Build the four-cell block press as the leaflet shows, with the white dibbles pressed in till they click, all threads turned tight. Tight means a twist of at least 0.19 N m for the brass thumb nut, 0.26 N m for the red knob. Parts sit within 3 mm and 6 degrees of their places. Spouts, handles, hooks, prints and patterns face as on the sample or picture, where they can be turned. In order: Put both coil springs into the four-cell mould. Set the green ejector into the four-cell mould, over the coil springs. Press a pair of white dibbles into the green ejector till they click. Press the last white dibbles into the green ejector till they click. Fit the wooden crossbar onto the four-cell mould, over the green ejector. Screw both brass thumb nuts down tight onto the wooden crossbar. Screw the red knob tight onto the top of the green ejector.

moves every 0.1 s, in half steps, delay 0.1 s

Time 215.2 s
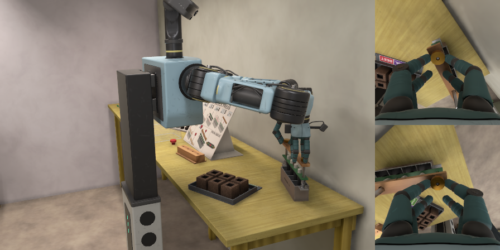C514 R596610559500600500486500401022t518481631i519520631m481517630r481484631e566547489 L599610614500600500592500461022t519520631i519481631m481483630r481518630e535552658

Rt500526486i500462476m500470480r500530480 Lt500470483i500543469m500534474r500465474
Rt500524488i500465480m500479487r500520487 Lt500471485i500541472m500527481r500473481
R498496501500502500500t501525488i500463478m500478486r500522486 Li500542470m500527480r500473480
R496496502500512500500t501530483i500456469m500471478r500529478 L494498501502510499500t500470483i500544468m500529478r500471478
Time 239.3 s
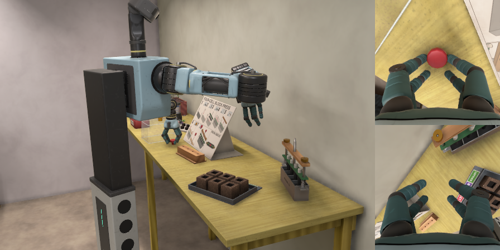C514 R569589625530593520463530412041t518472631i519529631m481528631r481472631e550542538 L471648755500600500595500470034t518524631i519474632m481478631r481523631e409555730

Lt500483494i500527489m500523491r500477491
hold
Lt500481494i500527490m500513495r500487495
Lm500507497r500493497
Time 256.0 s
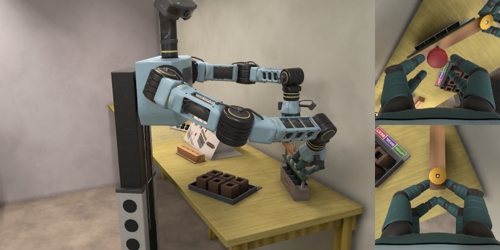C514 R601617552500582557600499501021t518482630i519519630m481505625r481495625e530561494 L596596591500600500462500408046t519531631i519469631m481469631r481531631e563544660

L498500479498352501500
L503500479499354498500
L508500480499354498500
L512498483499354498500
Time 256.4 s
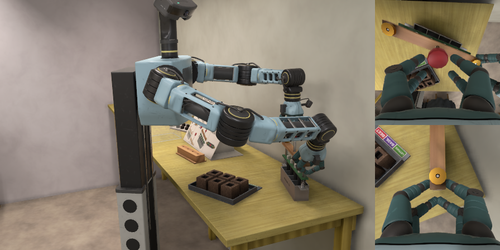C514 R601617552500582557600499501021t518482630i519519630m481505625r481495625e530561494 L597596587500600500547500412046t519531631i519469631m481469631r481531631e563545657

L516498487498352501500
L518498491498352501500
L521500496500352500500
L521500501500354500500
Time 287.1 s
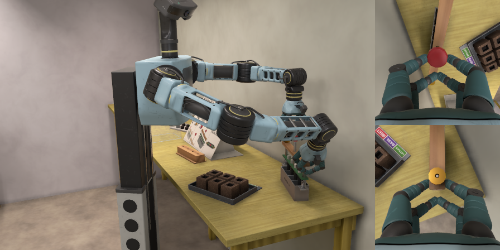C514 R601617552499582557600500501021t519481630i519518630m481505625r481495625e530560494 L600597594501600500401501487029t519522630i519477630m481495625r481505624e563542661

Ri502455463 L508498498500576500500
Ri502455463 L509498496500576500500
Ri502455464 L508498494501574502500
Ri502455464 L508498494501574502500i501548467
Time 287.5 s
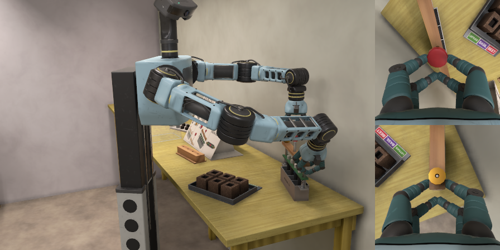C514 R601617552499582557600500501021t519481630i519518630m481505625r481495625e530560494 L602597594501600500405501532029t519522630i519477630m481495625r481505624e563542660

Ri502455464 L505498493500572500500i501548467
Ri502455464 L504498494500562500500i501548467
Ri502455464 L502498495500548500500i501548467
Ri502455464 L500498496500530500500i501548467
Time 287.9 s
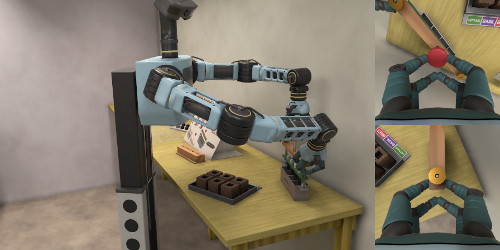C514 R601617552499582557600500501021t518481630i519518630m481505625r481495625e530560494 L604597593501600500426500567029t519522630i519477630m481495625r481505624e563542658

Ri502455464 Li501548467
Ri502455464 Li501548467
Ri502455464 Li502548467
Ri502455464 Li502548467
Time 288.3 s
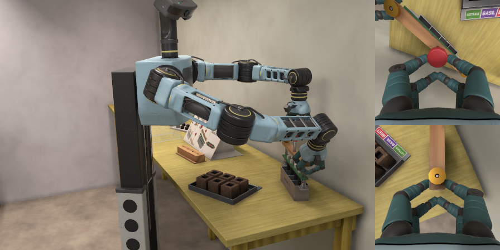C514 R601617552499582557600500501021t518481630i519518630m481505625r481495625e530560494 L604597592501600500433500574029t519522630i519477630m481495625r481505624e563542658

Ri502455464 Li502548467
Ri502455464 Li502548467
Ri502455464 Li502548467
Ri502455464 Lt500483494i501528488m500515491r500486491
Ri502455464 L495498498499498503500t500499500i500499500m500501500r500501500
Ri502455464 Lt500502500i500498500m500498500r500502500
Ri502455464 Lt500503500i500496500m500496500r500503500
Ri502455464 L496498500500486500500t500508500i500492500m500485503r500514503
Ri502455464 L493498504500464500500t500509500i500492500m500481504r500518504
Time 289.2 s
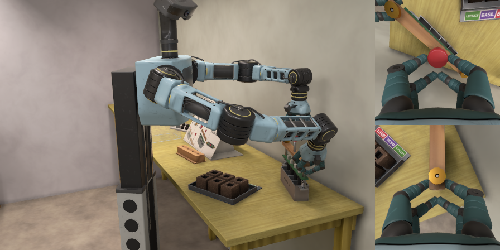C514 R601617552499582557600500501021t519481630i519518630m481505625r481495625e530560494 L604597592500600500432500573037t519526630i519474631m481492625r481508625e564542657

Ri502455464 L488498508500434500500t500505501i500496501m500482505r500518505
Ri502455464 L483498511500404500500t500500501m500487503r500513504
Ri502455464 L480500510500384500500i500501500r500508502
Ri502455464 L479500506500374500500i500501500m500496501
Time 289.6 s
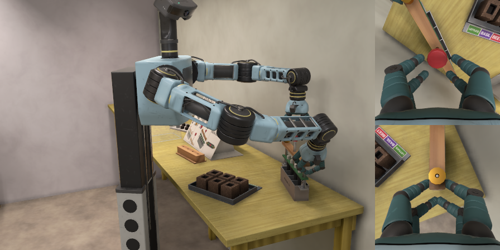C514 R601617552499582557600500501021t519481630i519518630m481505625r481495625e530560494 L602596593500600500408500539048t519532631i519468631m481472631r481527631e563542659

Ri502455464 L477500503501372502500m500497500r500503500
Ri502455464 L477498498501370502500m500498500
Ri502455464 L477498494501370502500
Ri502455464 L479498490500370500500
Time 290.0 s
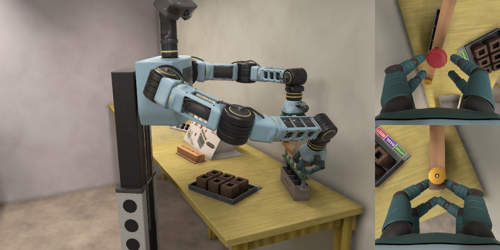C514 R601617552499582557600500501021t519481630i519518630m481505625r481495625e530560494 L599596593499600500406499465046t519531631i519469631m481469631r481531631e563543661

Ri502455464 L482498487500370500500
Ri502455464 L486498485500370500500
Ri502455464 L488498481500370500500
Ri502455464 L493500481502370499500
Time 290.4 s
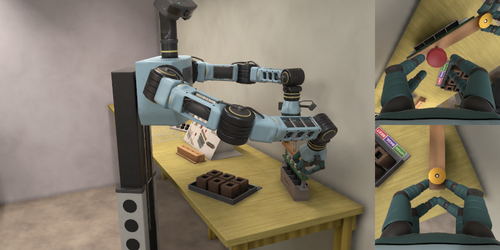C514 R601617552499582557600500501021t519481630i519518630m481505625r481495625e530560494 L596596591499600500458499409046t519531631i519469631m481469631r481531631e563544660

Ri502455464 L496500479502370499500
Ri502455464 L499500480500372500500
Ri502455464 L501498484500382500500
Ri502455464 L503498487500400500500
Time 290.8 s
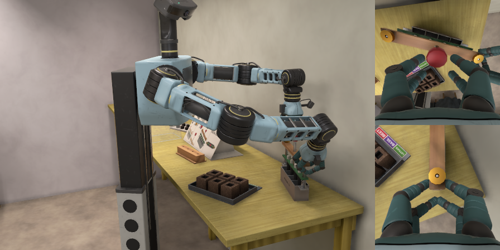C514 R601617552499582557600500501021t519481630i519518630m481505625r481495625e530560494 L596597587500600500533500406046t519531631i519469631m481469631r481531631e563545657

Ri502455464 L503498492500428500500
Ri502455464 L503498496500460500500
Ri502455464
Rt500531485i502455464
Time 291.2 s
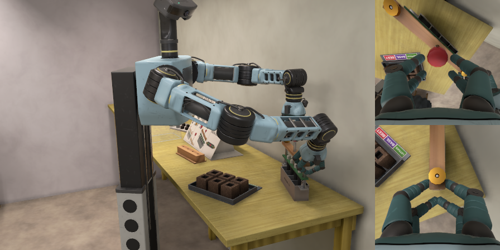C514 R601617552499582557600500501021t519481630i519518630m481505625r481495625e530560494 L597596585499600500568500426046t519531631i519469631m481469631r481531631e564545655

Ri502455464
Ri502455464
Ri502455464
Ri502455464
Ri502455464 L496500502
Ri502455464 L496502502
Ri502455464
Ri502455464 L498500501
Ri502455464
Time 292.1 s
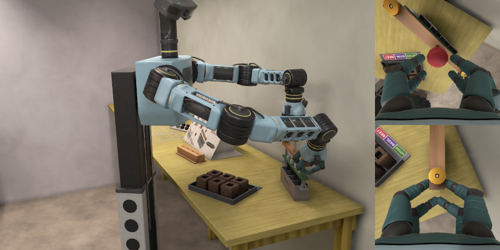C514 R601617552499582557600500501021t518481630i519518630m481505625r481495625e530560494 L597597585499600500568500427046t519531631i519469631m481469631r481531631e564545655

Ri502455464
Ri502455464
Ri502455464 Lt500495500i500505500m500506500r500495500
Ri502455464 Lm500510500r500490500
Ri502455464 Lt500495500i500505500m500505500r500495500
Ri502455464 Lt500495500i500505500m500505500r500496500
Ri502455464 Lt500495500i500505500m500503500r500497500
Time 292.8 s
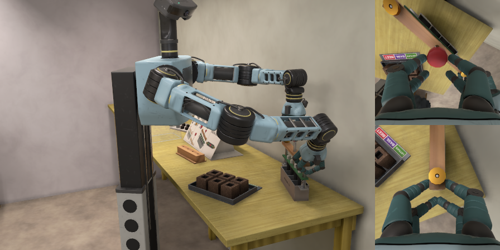C514 R601617552499582557600500501021t518481630i519518630m481505625r481495625e530560494 L597597585499600500568500427037t519527631i519473631m481476631r481525631e564545654

Ri502455464 Lt500494498i500509498m500508498r500492498
Ri502455464 Lt500482493i500528489m500526489r500473489
Ri502455464 Lt500471486i500543476m500539477r500461477
Ri502455464 Li500543475m500533479r500467479
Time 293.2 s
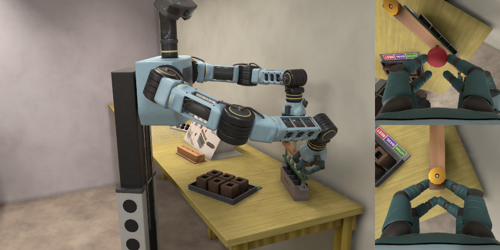C514 R601617552499582557600500501021t518481630i519518630m481505625r481495625e530560494 L597597585499600500568500427031t519523631i519475631m481485629r481515629e564545654

Ri502455464 L499498503501500497500t500474489i500540479m500519489r500481489
Ri502455464 Lt500478492i500535484m500514493r500486493
Ri502455464 Lt500481494i500531487m500510496r500490496
Ri502455464 L496498502500500500500t500484495i500527489m500507497r500493497
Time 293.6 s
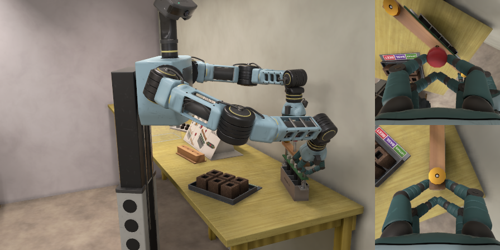C514 R601617552499582557600500501021t518481630i519518630m481505625r481495625e530560494 L597597585500600500568500426030t519522630i519476631m481495625r481505625e564545654

Ri502455464 L496498502500506500500t500477491i500536483m500516491r500485492
Ri502455464 L496498504500518500500t500467483i500548469m500528479r500473479
Ri502455464 L495498507500536500500i500549468m500528478r500472478
Ri502455464 L492498511500554500500t500466483i500549467m500528478r500471478
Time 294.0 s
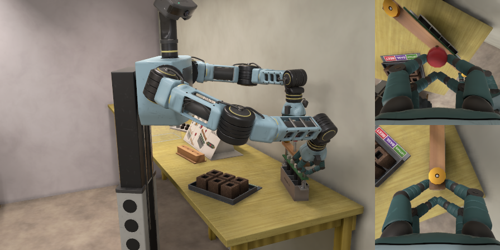C514 R601617552499582557600500501021t518481630i519518630m481505625r481495625e530560494 L597597586500600500565500424030t519522630i519476631m481495625r481505625e564545654

Ri502455464 L492498511500566500500
Ri502455464 L493498513499572498500
Ri502455464 L493498513498574501500
Rt500531484i502455464 L496498513498574501500t499467483i500548468r500472479
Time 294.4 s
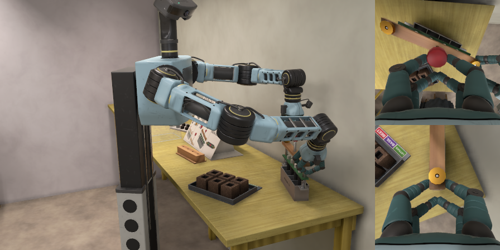C514 R601617552499582557600500501021t518481630i519518630m481505625r481495625e530560494 L597597587500600500534500406029t519522630i519476631m481495625r481505625e563545656

Ri502455464 L496498513500574500500
Ri502455464 L497498513499574498500
Ri502455464 L500498513499574498500
Ri502455464 L500498513500574500500
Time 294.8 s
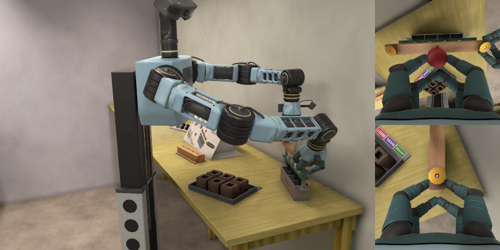C514 R601617552499582557600500501021t518481630i519518630m481505625r481495625e530560494 L596597589500600500490500400029t518522630i519476631m481495625r481505625e563544659

Ri502455464 L502498513500574500500
Ri502455464 L504498512500574500500
Ri502455464 L505498511500574500500
Ri502455464 L505498511500576500500
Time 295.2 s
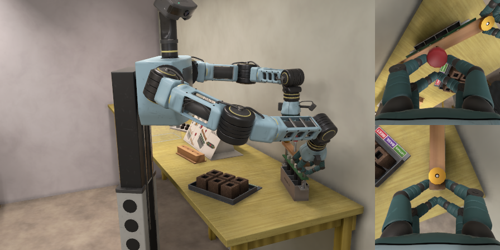C514 R601617552499582557600500501021t518481630i519518630m481505625r481495625e530560494 L597597591500600500448500414029t518522630i519476631m481495625r481505625e563544660

Ri502455464 L506498508500576500500
Ri502455464 L506498508498576501500
Ri502455464 L507498505498574501500
Ri502455464 L507498505500574500500
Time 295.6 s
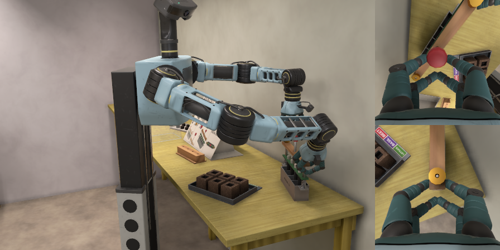C514 R601617552499582557600500501021t518481630i519518630m481505625r481495625e530560494 L598597593500600500416500445029t518522630i519476631m481495625r481505625e563543661

Ri502455464 L508498503500574500500
Ri502455464 L510498502500576500500
Ri502455464 L509498500500576500500
Ri502455464 L508498498500574500500
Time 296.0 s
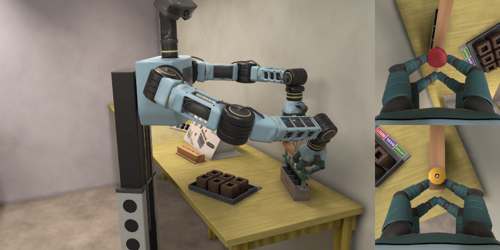C514 R601617552499582557600500501021t518481630i519518630m481505625r481495625e530560494 L600597594500600500401500487029t518522630i519476631m481495625r481505625e563543661

Ri502455464 L508498498500574500500
Ri502455464 L509498496500574500500
Ri502455464 L508498494500576500500
Ri502455464 L507498492498576501500
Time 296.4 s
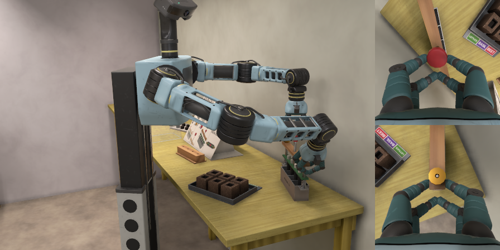C514 R601617552499582557600500501021t518481630i519518630m481505625r481495625e530560494 L602597594500600500405500531029t518522630i519476631m481495625r481505625e563542660

Ri502455464 L505498493498570501500
Ri502455464 L503498492500556500500
Ri502455464 L501498493500540500500t501468484i499549467m500527479
Ri502455464 L498498496500522500500
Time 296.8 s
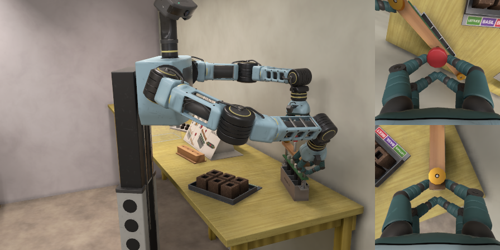C514 R601617552499582557600500501021t518481630i519518630m481505625r481495625e530560494 L604597593500600500426500567029t518522630i519476631m481495625r481505625e563542658

Ri502455464
Ri502455464 L496498497
Ri502455464
Ri502455464
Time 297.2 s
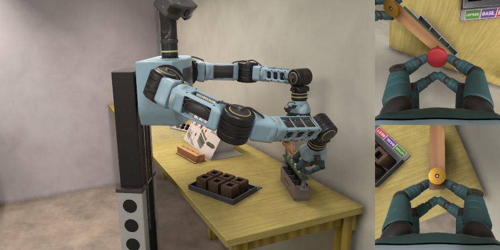C514 R601617552499582557600500501021t518481630i519518630m481505625r481495625e530560494 L605597592500600500433500574030t519522630i519476631m481495626r481505625e563542658

Ri502455464
Ri502455465
Ri502455465 Lt500473488i499542476m500523484r500477484
Ri502455465 Lt500489497i499518494m500510495r500490495
Ri502455464 L496498496t500501500i500499500m500499500r500501500
Ri502455464 Lt500503500i500497500m500497500r500503500
Ri502455465 L495498498500496500500t500504500i500495500m500496500r500504500
Ri502455465 L494498501500476500500t500508500i500490500m500483503r500517503
Ri502455465 L491498504500452500500t500508500i500493500m500480504r500519504
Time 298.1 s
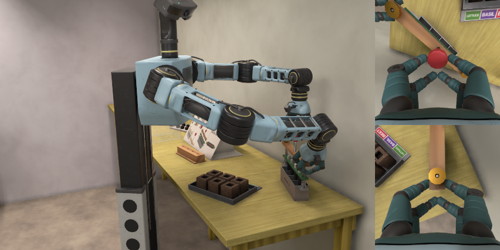C514 R601617552499582557600500501021t518481630i519518630m481505625r481495625e530560494 L604597592500600500432500573038t519527631i519473631m481491626r481509626e564542657

Ri502455464 L487500509500420500500t500503500i500498500m500482504r500518504
Ri502455465 L480500510500394500500m500489502r500511502
Ri502455465 L478500509500378500500i500501500m500494501r500507501
Ri502455465 L478498505500374500500m500496501
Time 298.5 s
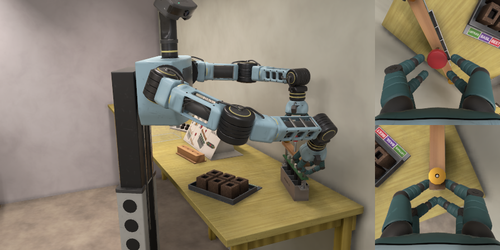C514 R601617552499582557600500501021t518481630i519518630m481505625r481495625e530560494 L602597593500600500405500533047t519532631i519468631m481472630r481528630e563542659

Ri502455465 L478498500500372500500
Ri502455465 L479498497500370500500
Ri502455465 L479498493500370500500e501498497
Ri502455465 L479498490500370500500
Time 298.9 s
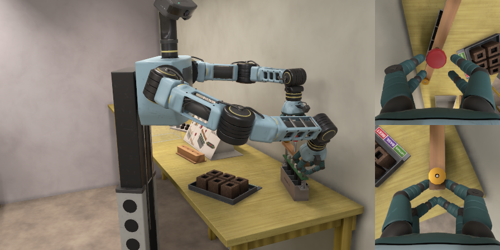C514 R601617552499582557600500501021t518481630i519518630m481505625r481495625e530560494 L599597593500600500409500458047t519532631i519468631m481469631r481531631e563543661

Ri502455465 L484498486500370500500
Ri502455465 L485498483500370500500
Ri502455465 L491500482500370500500
Ri502455465 L493500481500370500500
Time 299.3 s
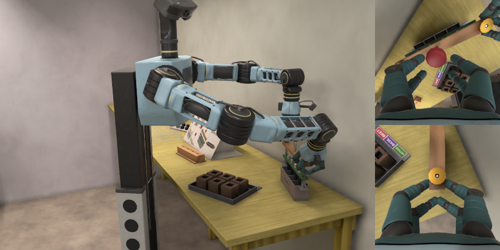C514 R601617552499582557600500501021t518481630i519518630m481505625r481495625e530561494 L596597590500600500465500406047t519532631i519468631m481469631r481531631e563543660

Ri502455465 L497500481500372500500
Ri502455465 L502498481500374500500
Ri502455465 L504498485500388500500
Ri502455465 L503498487500408500500
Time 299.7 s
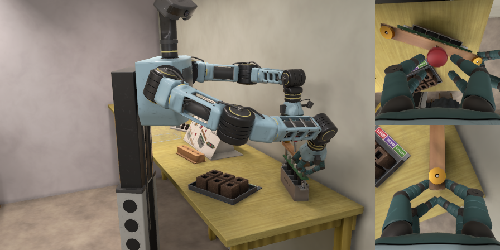C514 R601617552499582557600500501021t518481630i519518630m481505625r481495625e530561494 L597597587500600500539500408047t519532631i519468631m481469631r481531631e563544656

Ri502455465 L501500493500442500500
Ri502455465 L501500497499472498500
Ri502455465
Ri502455465 L498498501
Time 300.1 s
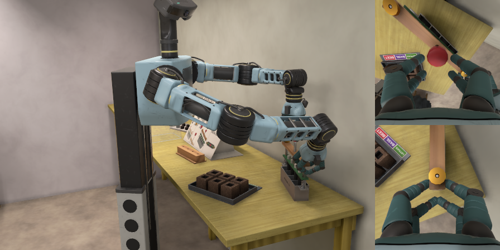C514 R601617552499582557600500501021t518481630i519518630m481505625r481495625e530561494 L597597585500600500568500426047t519532631i519468631m481469631r481531631e564544654

Ri502455465 L496498502500500500500
Ri502455465
Ri502455465 Lt500490500i500510500m500505500r500491500
Ri502455465 L499500503
Ri502455465 Lt500495500i500505500m500505500r500496500
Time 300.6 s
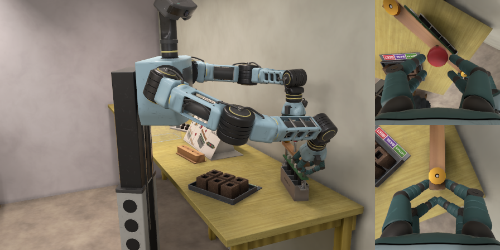C514 R601617552499582557600500501021t518481630i519518630m481505625r481495625e530561494 L597597585500600500568500426038t519527631i519473631m481471631r481527631e564544654

Ri502455465 Lt500501500m500506500r500496500
Ri502455465 L499498503t499500500i500501500m500503500r500500501
Ri502455465 Lt500487496i500519494m500518494r500483495
Ri502455465 Lt500474490i500537482m500534483r500466483
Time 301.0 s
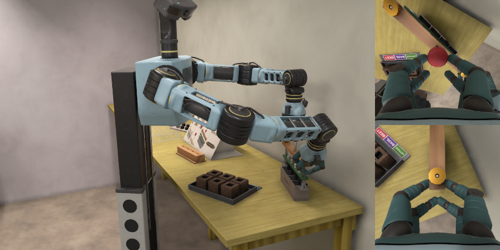C514 R601617552499582557600500501021t518481630i519518630m481505625r481495625e530561494 L598597585500600500568500426034t518525631i519475631m481477631r481523631e564544655

Ri502455465 Lt500466483i500548469m500543471r500457470
Ri502455465 Lt500470485i500544473m500527482r500473481
Ri502455465 Lt500475490i500538480m500516491r500484491
Ri502455465 L496498502500502500500
Ri502455465 L496498504500512500500t500470485i500545471m500523484r500477484
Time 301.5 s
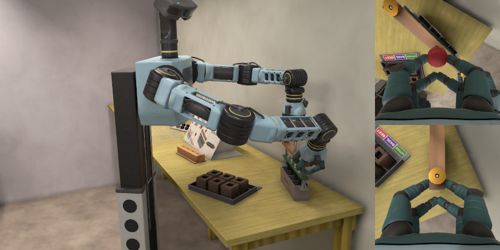C514 R601617552499582557600500501021t518481630i519518630m481505625r481495625e530561494 L598597586500600500568500426030t519522630i519477631m481494624r481505624e564544654

Ri502455465 L495498507500526500500t500469484i500546469m500525482r500475481
Ri502455465 L494498510499544498500i500547469
Ri502455465 L492498511499560498500
Ri502455465 L493498513499570498500
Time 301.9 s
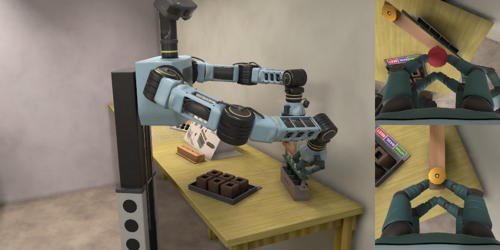C514 R601617552499582557600500501021t518481630i519518630m481505625r481495625e530561494 L597597586500600500557500418029t519522630i519477631m481495625r481504625e564544655

Ri502455465 L496498513500574500500
Ri502455465 L496498513500574500500
Ri502455465 L496498513500574500500
Ri502455465 L497500499500486500500
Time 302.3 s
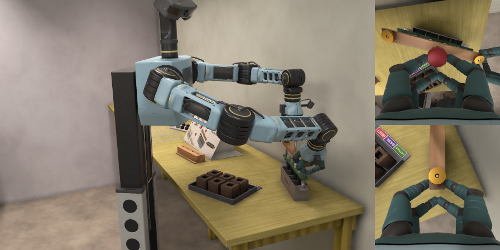C514 R601617552499582557600500501021t518481630i519518630m481505625r481495625e530561494 L596597588500600500519500402029t520522630i519477631m481495625r481504625e563544657

Ri502455465 L500500496
Ri502455465
Ri502455465
Ri502455465
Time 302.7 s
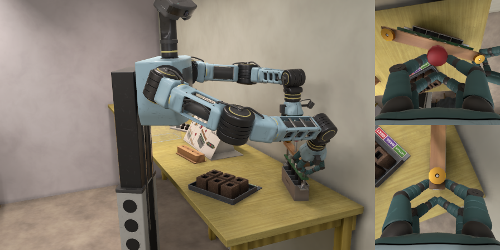C514 R601617552500582557600500501021t519481630i519518630m481505625r481495625e530561494 L597597588499600500524501403028t518522629i519477631m481495625r481504625e563544657

Ri502455465
Ri502455465 L496498502499506498500
Ri502455465 L497498504499512498500
Ri502455465 L496498504499520498500
